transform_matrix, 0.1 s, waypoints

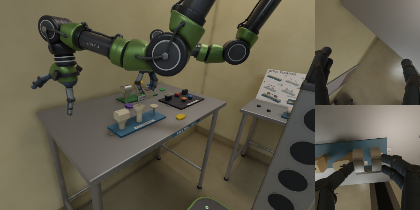R 493 111 1002, 0 -3 -100, 1 -100 3, 45, tips 0 -31 145, 12 31 147, -12 31 147. L 572 488 1018, 49 27 -83, -73 -40 -56, 126, tips 0 75 145, 12 -74 147, -12 -74 147. Base. Camera -66 633 1240, 62 -68 -38, -72 -69 6
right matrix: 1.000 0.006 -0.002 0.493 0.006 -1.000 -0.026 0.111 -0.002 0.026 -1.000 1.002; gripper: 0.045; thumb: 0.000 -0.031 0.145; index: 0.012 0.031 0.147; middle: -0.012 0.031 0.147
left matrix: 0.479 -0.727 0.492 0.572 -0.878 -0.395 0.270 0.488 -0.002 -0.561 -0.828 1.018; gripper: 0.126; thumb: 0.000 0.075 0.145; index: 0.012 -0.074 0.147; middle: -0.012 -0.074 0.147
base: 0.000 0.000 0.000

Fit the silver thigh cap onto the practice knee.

right matrix: 1.000 0.015 0.000 0.477 0.015 -1.000 -0.024 0.209 -0.001 0.024 -1.000 1.011; gripper: 0.031; thumb: 0.000 -0.010 0.139; index: 0.012 0.013 0.142; middle: -0.012 0.013 0.142
left matrix: 0.475 -0.728 0.494 0.571 -0.880 -0.390 0.271 0.487 -0.005 -0.564 -0.826 1.019
base: 0.000 0.001 0.000
